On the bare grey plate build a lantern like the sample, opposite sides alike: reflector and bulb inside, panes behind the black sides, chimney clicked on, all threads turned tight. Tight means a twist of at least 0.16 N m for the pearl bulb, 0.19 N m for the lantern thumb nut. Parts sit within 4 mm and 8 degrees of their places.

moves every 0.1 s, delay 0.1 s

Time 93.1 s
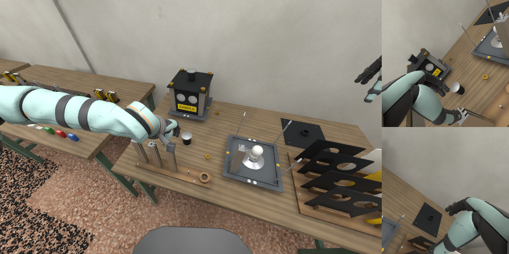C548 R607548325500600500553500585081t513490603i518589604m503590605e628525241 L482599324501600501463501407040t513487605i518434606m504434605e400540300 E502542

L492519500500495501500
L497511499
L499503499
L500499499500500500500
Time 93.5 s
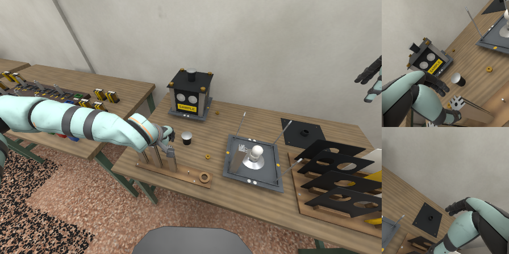C548 R607548325500600500553500585081t513490603i518589604m503590605e628525241 L479606324500600500471500404040t513487605i518434606m504434605e399545299 E502542

hold
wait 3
L500499500
hold
hold
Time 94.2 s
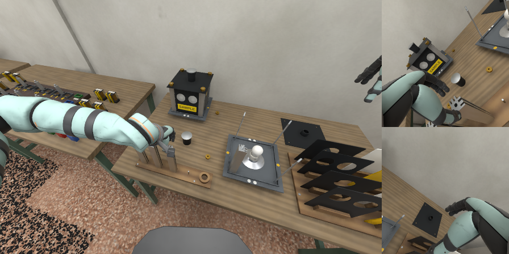C548 R607548325500600500553500585081t513490603i518589604m503590605e628525241 L479606324500600500471500404040t513487605i518434606m504434605e399545300 E502542

hold
L499508498
L498517498
L498518499
L499515499t500496500i500504500m499503500
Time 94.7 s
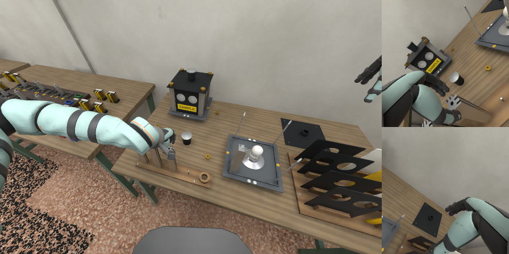C548 R607548325500600500553500585081t513490603i518589604m503590605e628525241 L479609324500600500471500404040t513487605i518434606m504434605e399548300 E502542

L499509499t500494500i500506500m499505500
L499503499
Lt500495500i500506500m500505500
Lt500495500i500506500m500505500
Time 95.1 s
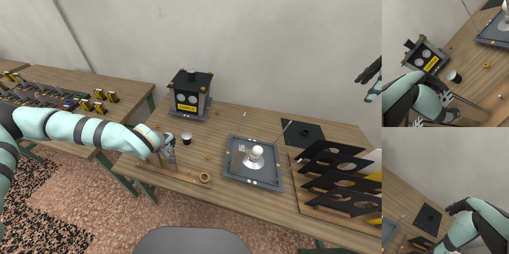C548 R607548325500600500553500585081t513490603i518589604m503590605e628525241 L479615324500600500471500404031t513482605i517439606m503438605e399551300 E502542

Lt500495500i500506500m500505500
Lt500499500i500502500m501500500
Lt500492498i500506498m500502499
Lt501484495i500510496m500504498
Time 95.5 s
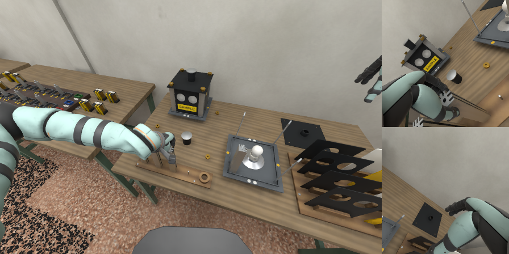C548 R607548325500600500553500585081t513490603i518589604m503590605e628525241 L479615324500600500471500404027t513481605i518442606m503442606e399551300 E502542

Lt502479494i500514496m500506498
Lt502480494
Lm500506498
L499496498i499514496
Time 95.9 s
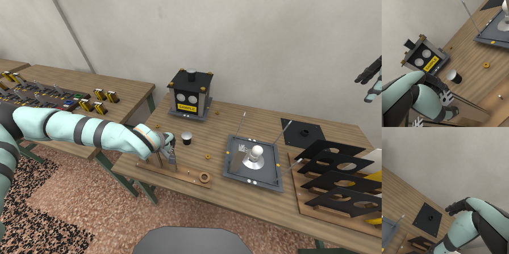C548 R607548325500600500553500585081t513490603i518589604m503590605e628525241 L479615324500600500471500404024t513479604i519443606m503442605e399551300 E502542

L499487499
L500475499
L504462499
L507452500
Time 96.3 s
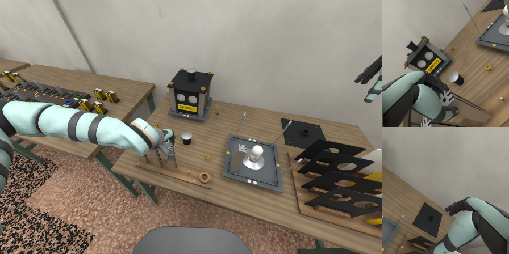C548 R607548325500600500553500585081t513490603i518589604m503590605e628525241 L479610324500600500471500404024t513479605i518443606m503442605e399548299 E502542

L511449500
L515451500
L516452501
L516452501
